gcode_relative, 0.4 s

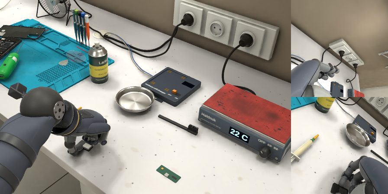R 489 -7 -4, -4 3 -100, 67 74 0, 6, tips 18 32 106, 18 61 108, 6 44 63, -10 41 57, -22 41 52. L 441 392 240, 67 -75 2, -69 -60 41, 96, tips 15 12 123, 21 -106 124, 4 -106 125, -13 -107 122, -28 -104 102. Camera 564 -576 568, 8 79 -61, 100 -9 2

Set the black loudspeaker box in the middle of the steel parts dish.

T1 G91 G1 X8.4 Y10.3 Z24.9 A0.0 B0.0 C-1.0 S0.0
T1 M100 (thumb) 0.1 1.7 -0.3
T1 M100 (index) 0.1 -1.1 -1.0
T1 M100 (ring) 0.4 1.7 -0.8
T1 M100 (little) -0.4 1.0 -0.8
